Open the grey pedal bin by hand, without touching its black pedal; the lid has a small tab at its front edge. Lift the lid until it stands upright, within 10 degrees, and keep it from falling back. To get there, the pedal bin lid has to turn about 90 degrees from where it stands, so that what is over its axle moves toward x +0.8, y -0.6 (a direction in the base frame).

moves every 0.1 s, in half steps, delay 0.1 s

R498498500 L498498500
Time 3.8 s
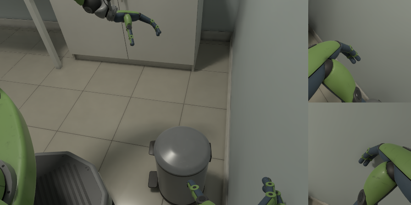C546 R529612300519551584598484488118t515472641i523610644m506610644e455505259 L483628464553555436427492432118t515527641i523390644m506390644e374527465

L494508491
L485522479502500500500
L473542459504500499500
L463560442506500499500
L456576430508500498500
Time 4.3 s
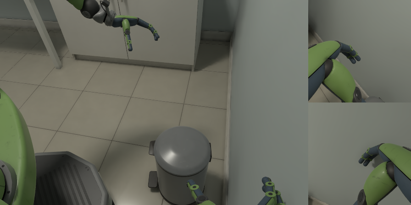C546 R529612300519552584598484488118t515472641i523610644m506610644e455505259 L480634459553556437427493432118t515527641i523390644m506390644e374527465

L455584422509500496500
L452590418509500496500
L451590416512500497500
L451592416512500497500
L453590416514500497500e560570503
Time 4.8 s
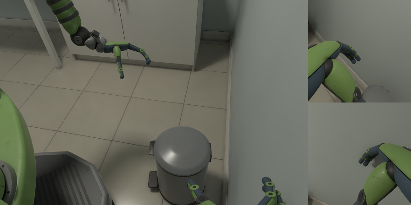C546 R529612300519552584598484488118t515472641i523610644m506610644e455505259 L470653442555559441427500432118t515527641i523390644m506390644e384534465

L454592418514502497500
L454594418514502497500
L456596417513500495500
L458596417513500495500
L460596419513500495500e559626489
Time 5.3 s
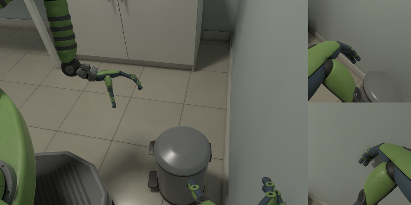C546 R529613300519552584598484488118t515472641i523610644m506610644e455505259 L459675424557564447427509432118t515527641i523390644m506390644e398553465

L462598420514500497500e552630485
L467600421512500497500e546640476
L469602421512500497500e542642466
L473602422511500496500e536642459
L477604423511500496500e529640453
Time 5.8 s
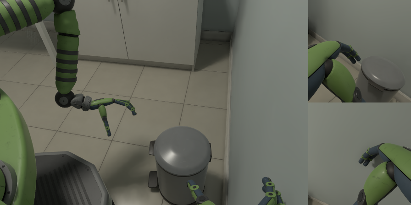C546 R529612300519552584598484488118t515472641i523610644m506610644e454505259 L452698406558567454427518434118t515527641i523390644m506390644e410583460

L484608428510500498500e521634446
L492612432510500498500e514628442
L503610440e506618441
L514604450504500499500
L523586466502500500500
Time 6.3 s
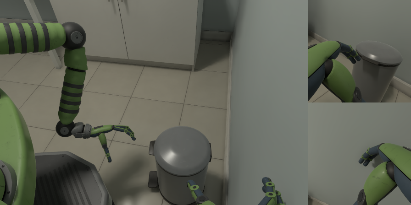C546 R529613300519552584598484488118t515472641i523610644m506610644e455505259 L450723391560569459427524435118t515527641i523390644m506390644e415613448

L524564480
L519538492
L510516498
hold
hold
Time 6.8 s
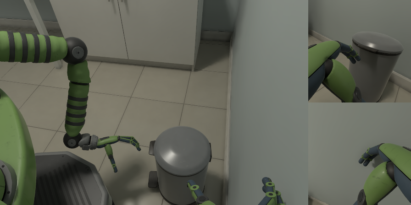C546 R529613300519551584598484488118t515472641i523610644m506610644e455505259 L454735387560569459427525436118t515527641i523390644m506390644e415625441

L500498500
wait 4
L514508499
L530518498
L546526496500500498500
L552524495499500496500
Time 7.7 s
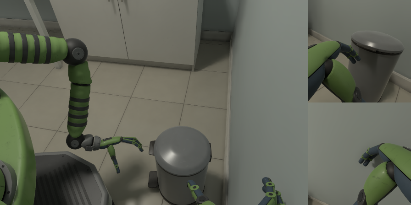C546 R529613300519551584598484488118t515472641i523610644m506610644e455505259 L458737387560569459428525436118t515527641i523390644m506390644e415625440

L548516496
L542506497
L530492498
L520482498
L510472500500500498500
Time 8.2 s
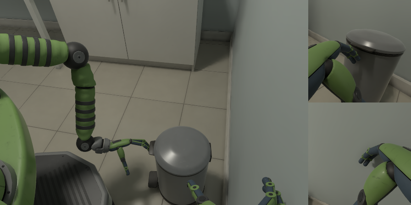C546 R529613300519551584598484488118t515472641i523610644m506610644e455505259 L468739386561568459428525436118t515527641i523390644m506390644e416627436

L504468501
L500462500
L500458500
L500448500
L504440499
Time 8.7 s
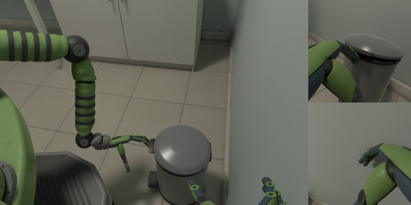C546 R529613300519551584598484488118t515472641i523610644m506610644e455505259 L469731386561567459428526435118t515527641i523391644m506390644e418621438

L514424499i501498500
L522412499500502498500e513426522
L537402500502504498500i501498499e514414519
L547398500503506495500e514412515
L555396500505506495500
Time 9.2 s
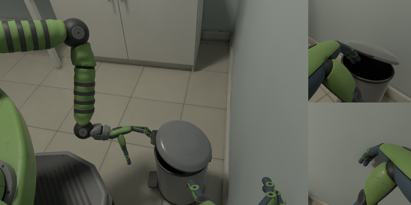C546 R529613300519551584598484488118t515472641i523610644m506610644e455505259 L475711386561567458427527437118t515528641i523390644m506390644e422603443

L559398500505506493500
L565402498505508493500i501499500
L571408499505508493500i501499500
L578414500505508493500e502430500
L584420498504506491500e495450507
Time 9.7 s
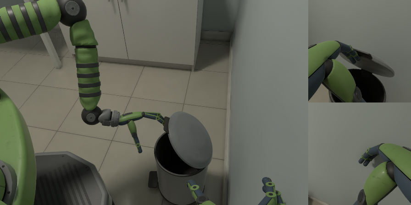C546 R529613300519551584598484488118t515472641i523610644m506610644e455505259 L490690385562566457426533442118t515528641i523389644m506390644e424583442

L592430499504506491500e492466512
Re502500500 L598438497504506491500e498476502
L602448498504506491500e504482491
L602458497502506491500e510490481
L597466495503506493500e515496474
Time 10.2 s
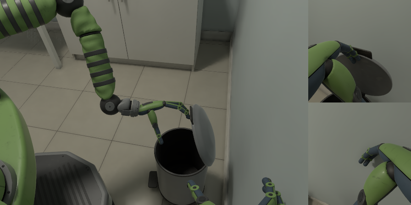C546 R529613300519551584598484488118t515472641i523610644m506610644e455505259 L510677385564563456425538446118t515528641i523390644m506390644e424578443

R498496500 L589474497503504493500e519496465
L575486496e521504463
L561490497501500496500e518508468
L549492498499500496500
L540496497i499500500
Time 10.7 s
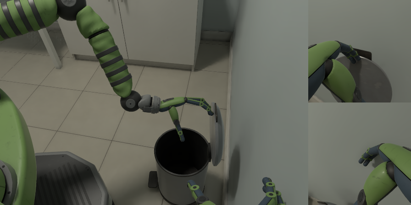C546 R529612300519551584598484488118t515472641i523610644m506610644e454505259 L528673384565561455425542448118t515528641i524389644m506390644e428578436

L532498497
L524498497
L514498499
hold
hold
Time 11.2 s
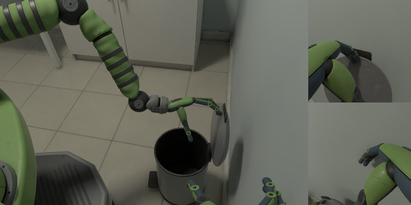C546 R529613300519551584598484488118t515472641i523610644m506610644e454505259 L535673383565561455425542448118t515528641i523389644m506390644e429580432

hold
hold
hold
L498496502
L497496503
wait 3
L482492502
L464488504
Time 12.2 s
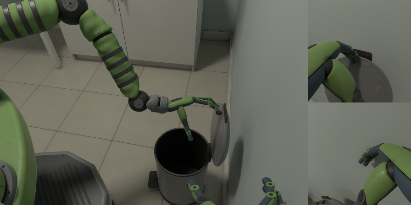C546 R529613300519551584598484488118t515472641i523610644m506610644e454505259 L535673383566561455426542448118t515528641i523389644m506390644e429580433

L438480505
L421474505e479464535
L409466505e474458540
L403464505e474446532
L401462505e476442523
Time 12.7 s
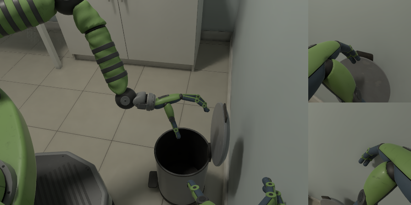C546 R529612300519551584598484488118t515472641i523610644m506610644e455505259 L521668384566561456426543448118t515528641i523389644m506390644e426573439

L401462505e479442515
L405462506e480442511
L413466504e485446499
L431472505
L451478502
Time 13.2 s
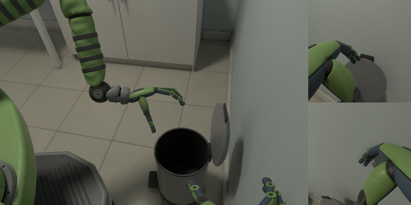C546 R529612300519551584598484488118t515472641i523610644m506610644e455505259 L500660386566561456426543448118t515528641i523389644m506390644e421559442

L472488502
hold
hold
hold
hold
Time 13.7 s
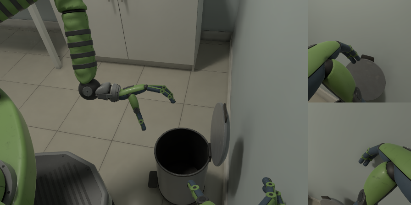C546 R529613300519551584598484488118t515472641i523610644m506610644e455505259 L493658386566561455426542448118t515528641i523389644m506390644e420556442

hold
hold
hold
hold
hold
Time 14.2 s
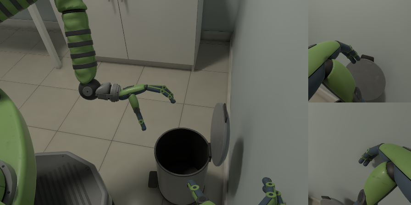C546 R529613300519551584598484488118t515472641i523610644m506610644e455505259 L493658386566561455426542448118t515528641i523389644m506390644e420556442

hold
hold
hold
hold
hold
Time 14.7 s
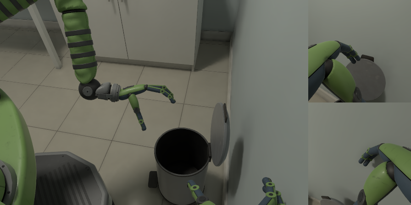C546 R529613300519551584598484488118t515472641i523610644m506610644e455505259 L493658386566561455426542448118t515528641i523389644m506390644e420556442

done
